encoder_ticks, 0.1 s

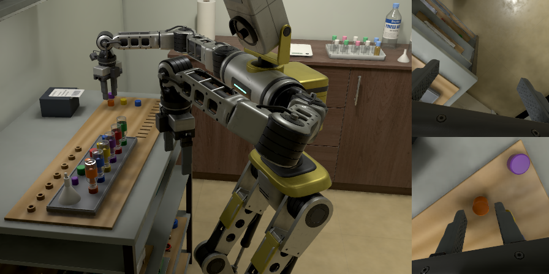R joints 85 88 -85 72 -90 90 36, 353 -617 924, 0 0 -100, -79 -61 0, 40. L joints 110 50 -86 116 110 -101 69, 362 179 1061, 0 0 -100, 0 100 0, 110. Torso joints 380. Base. Camera 687 1117 1607, -35 -82 -45, -92 38 1
3018,3046,1078,2867,1021,3072,2463,40,3298,2612,1072,3372,3305,896,2837,110,380,0,0,2048

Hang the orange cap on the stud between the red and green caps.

2994,3045,1065,2866,1031,3037,2462,40,3298,2612,1072,3372,3305,896,2837,110,380,0,0,2048
